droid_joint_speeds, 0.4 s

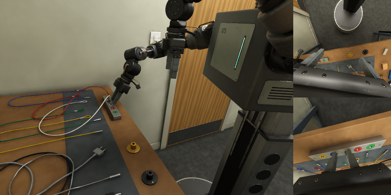R joints 58 47 -71 106 -60 -34 106, 569 -252 846, 46 21 -87, -41 91 0, 32. L joints 127 -5 -94 121 -63 27 -138, 315 -33 1100, 0 0 -100, 0 100 0, 110. Torso joints 749. Base. Camera 440 576 1268, -6 -90 -43, -100 3 8

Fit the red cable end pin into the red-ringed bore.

[0.02, -0.01, 0.04, -0.27, 0.08, 0.15, -0.25, 0.71, 0.00, 0.00, 0.00, 0.01, 0.00, 0.00, 0.00, 0.00, 0.000, 0.000, 0.000, 0.000]
